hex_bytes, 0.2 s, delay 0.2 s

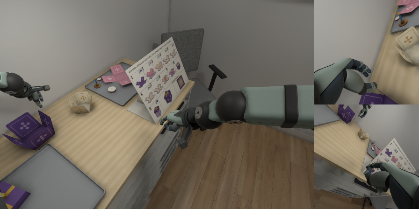R 61 457 309, 1 100 1, -62 -1 78, 0, tips 28 66 79, 24 93 102, 5 34 54, -8 31 49. L -535 484 482, -4 100 -2, 53 0 -85, 26, tips 13 -20 105, 20 -59 105, 5 -58 106, -8 -34 55. Base. Camera 611, 0 72 70, 100 0 0

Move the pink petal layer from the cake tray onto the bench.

7FA805804800800800FFF8008008008008008008008008008008008008057FA804800800800AE080080080080080080080080080080080080098B7427F6
